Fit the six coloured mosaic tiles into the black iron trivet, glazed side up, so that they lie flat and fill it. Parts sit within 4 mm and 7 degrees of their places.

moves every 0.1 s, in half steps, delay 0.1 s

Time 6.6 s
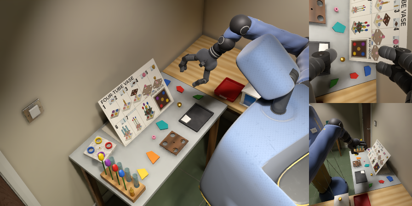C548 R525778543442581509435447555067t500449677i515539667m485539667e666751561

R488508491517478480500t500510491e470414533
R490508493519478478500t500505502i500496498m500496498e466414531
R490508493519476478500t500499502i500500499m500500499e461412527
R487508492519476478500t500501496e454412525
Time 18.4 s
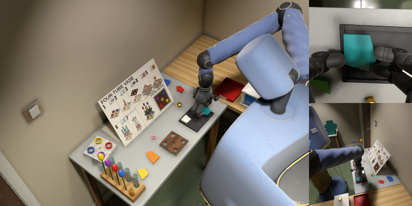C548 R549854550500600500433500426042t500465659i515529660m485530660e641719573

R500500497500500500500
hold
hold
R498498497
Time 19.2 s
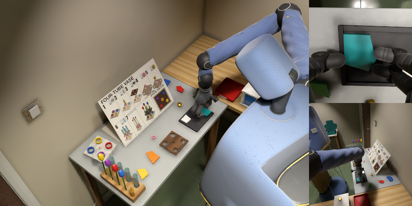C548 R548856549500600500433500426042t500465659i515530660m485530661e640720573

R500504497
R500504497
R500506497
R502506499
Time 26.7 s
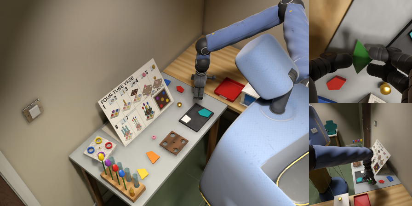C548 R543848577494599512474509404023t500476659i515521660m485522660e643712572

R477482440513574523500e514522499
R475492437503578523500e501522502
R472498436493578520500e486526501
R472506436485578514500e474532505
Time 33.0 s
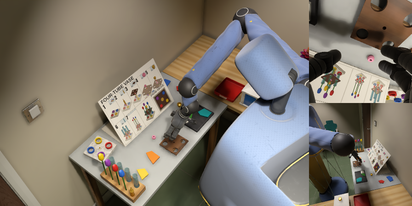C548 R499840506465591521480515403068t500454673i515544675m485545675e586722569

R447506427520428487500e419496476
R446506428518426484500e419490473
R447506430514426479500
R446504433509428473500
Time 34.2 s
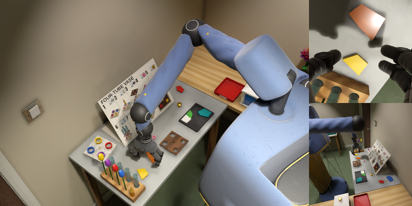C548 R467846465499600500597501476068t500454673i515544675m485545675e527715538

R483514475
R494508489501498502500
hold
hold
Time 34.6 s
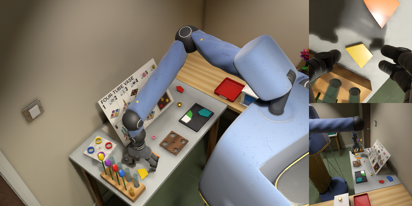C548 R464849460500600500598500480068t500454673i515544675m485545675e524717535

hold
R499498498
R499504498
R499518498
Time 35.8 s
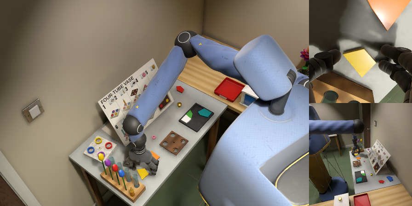C548 R464857460500600500598500479068t500454673i515544675m485545675e523723534

R517498492500518500500
R526498491500526500500
R530498490500530500500e513512510
R532498489500532500500e513510510
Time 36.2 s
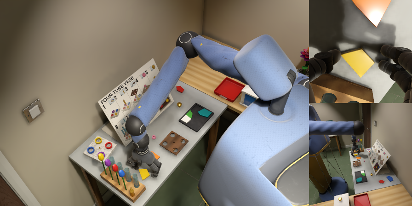C548 R468857459500600500593500463068t500454673i515544675m485545675e526725536

R527498489500528500500
R521500492500522500500
R512498493500514500500
R506492495
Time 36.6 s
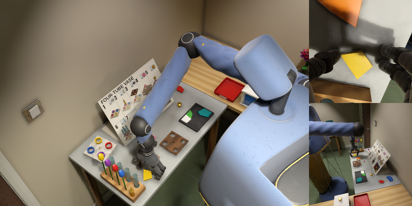C548 R473857457500600500585500448068t500454673i515544675m485545675e528727538

R500486497
R499480498
R499476498
R499476498
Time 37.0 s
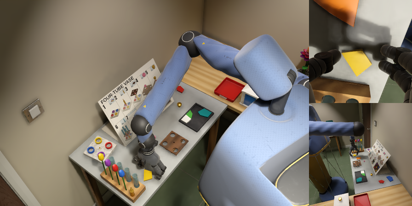C548 R473854457500600500585500447068t500454673i515544675m485545675e528725538

R502484499
R502492499
hold
hold
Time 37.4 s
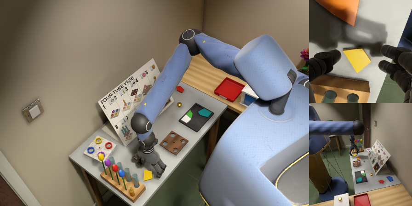C548 R473852457500600500585500448068t500454673i515544675m485545675e528724538

hold
hold
hold
R500500497
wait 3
R498490497502494499500t500502500i500499500m500498500
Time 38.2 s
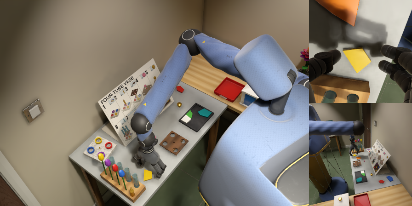C548 R473852457500600500585500448068t500454673i515544675m485545675e528724538

R495484496502488499500t500506499i500496500m500495500
R491486494500488500500t500502500i500498500m500498500
R491492494500492500500t500505499i500495499m500496499
R495496496500496500500t500509498i500493499m500493499
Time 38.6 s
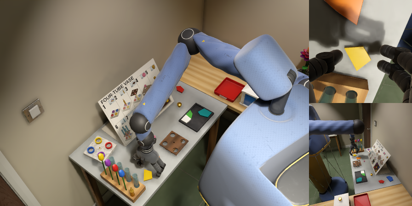C548 R472850457500600500589500453061t500458673i515542675m485542675e527722537

Rt500511497i500492498m500492498
hold
Rt500492498i500505497m500505497
R499500498t500492500i500506500m500506500
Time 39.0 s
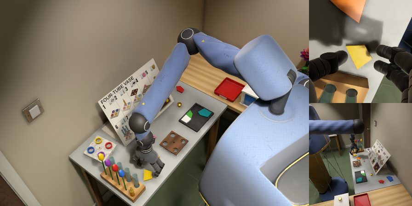C548 R471850457500600500589500454044t500468670i515534673m485535673e526721537

R499512498t500490499i500506498m500506498
R500524497t500498500i500501500m500501500
R500530497t500497500i500502500m500502500
R499528498t500499500i500501499m500501499
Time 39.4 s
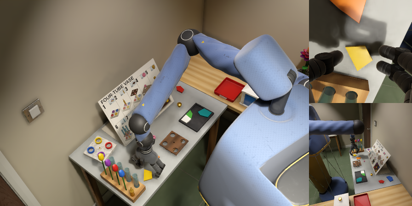C548 R471853456500600500589500455059t500459669i515540671m485540672e526725537

R499522498
R500514497
R500510497
R502506496
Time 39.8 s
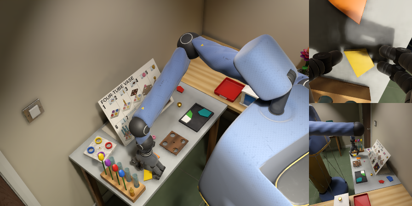C548 R471858457500600500589500454061t500458669i515541670m485541671e526727536

R506502495500506500500
R511500494500512500500
R518498494500518500500
R521498492500522500500
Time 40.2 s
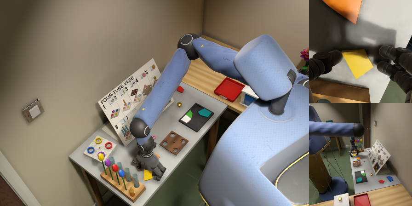C548 R473859456500600500586500449061t500458669i515541670m485541671e527729537

R520498493500520500500
R515498494500516500500
R509494496500510500500
R503490498
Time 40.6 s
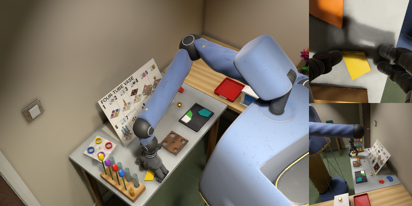C548 R476858455500600500579500438061t500457669i515541670m485541671e529731538

R499482498
R499478498
R500478497e498480501
R500480497
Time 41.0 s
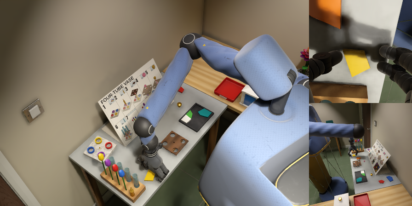C548 R477855455500600500578500438061t500458669i515541670m485541671e529728539

R500486497
hold
hold
hold
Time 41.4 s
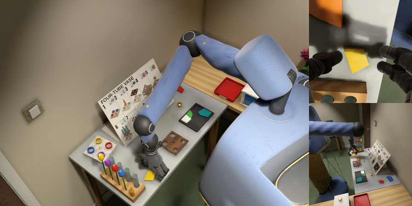C548 R477853455500600500578500438061t500458669i515541670m485541671e529726539

R495494494502482499500t500504495i500492490m500492490
R490490490502464499500t500510491i500494495m500494495
R486490488500454500500t500506497i500499500m500499500
R486494488500456500500t500498500i500499496m500500496
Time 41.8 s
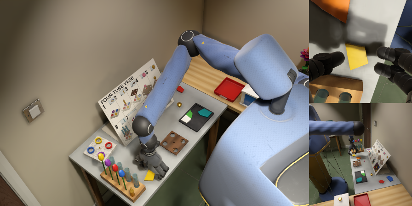C548 R475852454500600500590500456048t500465663i515536665m485536666e526723537

R489498488500464500500t500498498i500497495m500497495
R491498492500474500500t500499496i500497494m500497494
Rt500502495i500497498m500497498
R498498497t500502497m500498499
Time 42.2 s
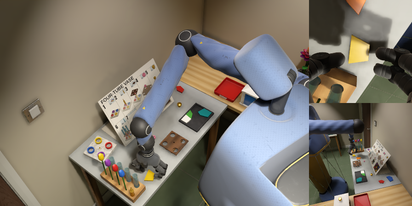C548 R473852452501600500597499474047t500463660i515533660m485533661e524722535

Rt500503498
hold
R500500497t500500501i500498499m500498499
R500512497t500501500i500499500m500499500
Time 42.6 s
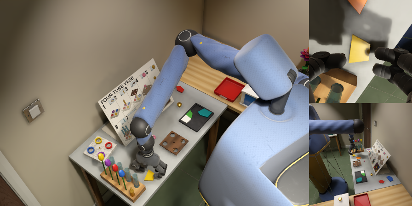C548 R473852452500600500596500474043t500466659i515531660m485532660e524722535

R500524497t500502500
R500528497i500501500
R500526497t500501500
R500522500
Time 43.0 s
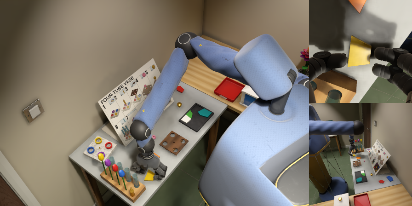C548 R473857452501600500596499474041t500467659i515531660m485531660e524726534

R500516500
R500510497
R500506497
hold
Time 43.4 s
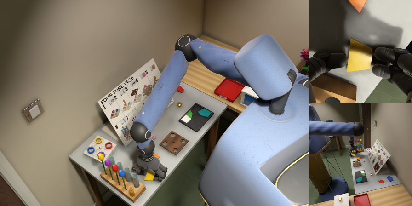C548 R473860452501600500596499474041t500467659i515531660m485531660e524728534

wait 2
Rt500505500i500495500m500495500
hold
Rt500505500i500495500m500495500
Rt500503500i500495500m500495500
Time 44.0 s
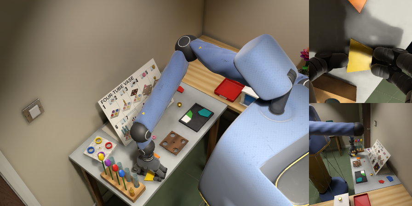C548 R473860452500600500596500474034t500471659i515528660m485527660e524728534

Rt500499499i500499499m500499499
Rt500503497i500497498m500496498
Rt500506496i500495497m500494497
R500498497t500508496i500494498
Rt500509497i500493498m500493498
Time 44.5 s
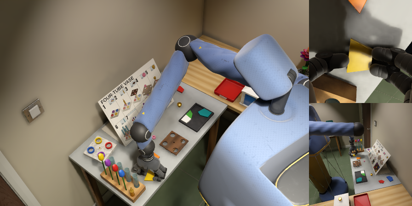C548 R473860452500600500596500474033t500470658i515526660m485527660e524728534

Rm500492497
hold
Rt500509496
hold
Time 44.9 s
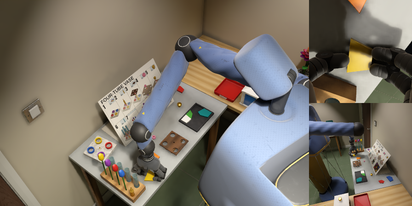C548 R473860452500600500596500474033t500471659i515526660m485526660e524728534

hold
R500496497
R500494497
R499490498
R500488500
R502484499
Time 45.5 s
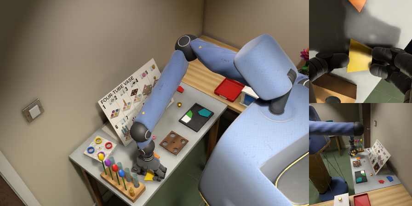C548 R473859452500600500596500474033t500471659i515526660m485526660e524727534

R504472502
R510456510501502502500e513466518
R525448529500516507500e539458541
R546450551502536516500e574472567
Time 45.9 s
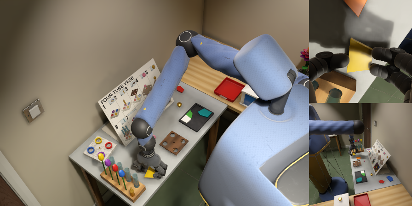C548 R475851455498600500595502469033t500471659i515526660m485526660e527721538

R557462562501554524500e598490579
R557474562501568527500
R555486559496574528500
R551488554495574529500
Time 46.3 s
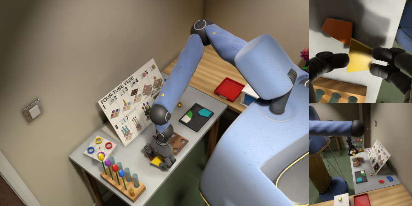C548 R486845468480598505570518431033t500471659i515526660m485526660e547721553

R551492554492574529500
R551492554491576527500e595522549
R552494556488576524500e591520541
R551496557486576521500e589516538
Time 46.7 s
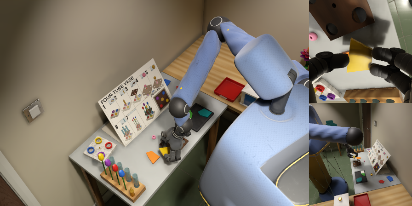C548 R497844480466593513519520404033t500471659i515526660m485526660e566725562

R552498559482576516500e591512534
R550498560480578513500e589508531
R550496560478578511500e588504526
R552498559478578511500e591506524
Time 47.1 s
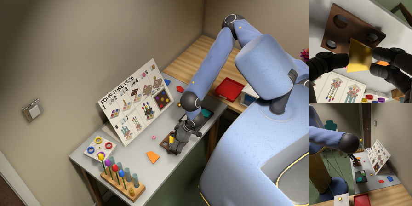C548 R508843493465592519463505407033t500471659i515526660m485526660e584727568

R552500559478578511500e593502523
R552502559477578510500e594502519
R549502558478576507500e588500514
R549502558477576503500e582492513
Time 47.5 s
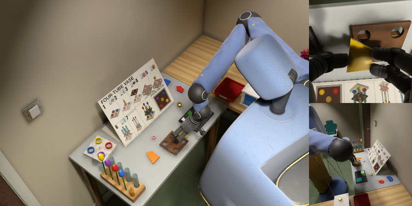C548 R519844506470593522420487442033t500471659i515526660m485526660e602727572

R549504558475576497500e578488511
R546506558472576493500e577484509
R545504556473576491500
R546506558473576488500
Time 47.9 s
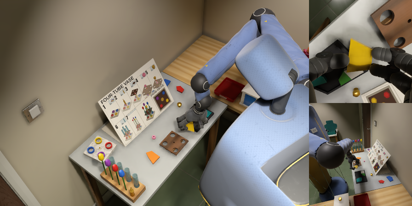C548 R529846519484597516401484496033t500471659i515526660m485526660e617724574

R546510558475574487500
R547514559476572488500e570502497
R547516555482560489500e566500498
R544520552488542491500e560502497
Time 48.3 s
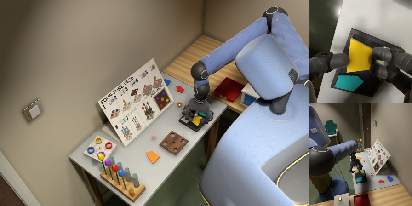C548 R540849531497600503412496546033t500471659i515526660m485526660e630724573

R535522539494526495500
R523524523498512497500
R513518510
R504506502502500499500
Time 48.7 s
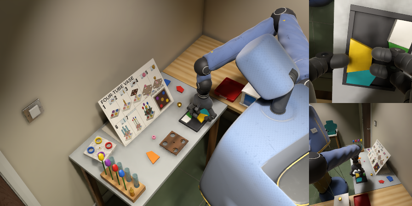C548 R545854537500600500418500557033t500471659i515526660m485526660e637726573

hold
hold
hold
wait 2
R498496497
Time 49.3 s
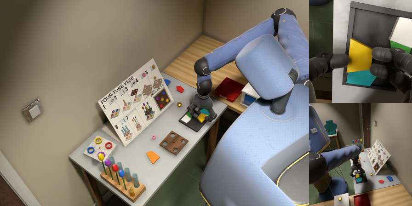C548 R545854537500600500418500557033t500471659i515526660m485526660e636726573

hold
hold
R499498498
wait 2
R498500497500500503500
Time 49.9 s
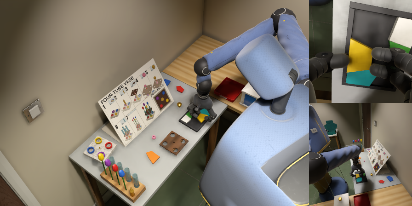C548 R545854537500600500418500557033t500471659i515526660m485526660e636726573

R495502496
R495502496
R496502498
R498506497
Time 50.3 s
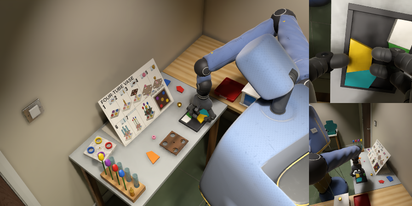C548 R544855537499600500418499557033t500471659i515526660m485526660e636727572

R500506497
R500506497
R502506499
R503506498
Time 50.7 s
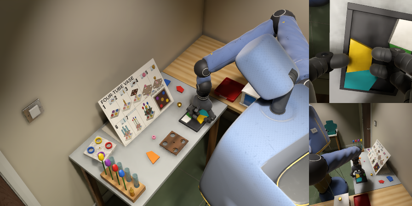C548 R544857537499600500418499557033t500471659i515526660m485526660e637728572

R503504498
hold
R500498497
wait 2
Rt500505498i500496499m500496499
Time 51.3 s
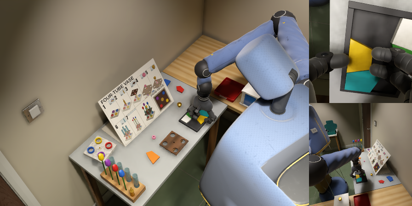C548 R545858537499600500418499557033t500471659i515526660m485527661e637729572

Rt500501500i500499500m500499500
Rt500498500i500502500m500502500
Rt500497500i500503500m500503500
hold
Rt500499500
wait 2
R500496497
R500490497t500501500
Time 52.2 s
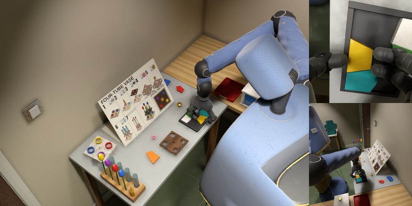C548 R545858537499600500418499557038t500468659i515529660m485529661e637729572

R499482498
R499476498
R500478497
R500486497
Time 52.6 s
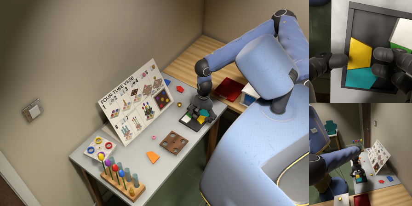C548 R545855537499600500418499557038t500469659i515529660m485529661e638727572

hold
hold
R487476490501500502500t500496500i500504500m500504500e494486502
R473456481504500505500t500492505i500512510m500512510e480474503
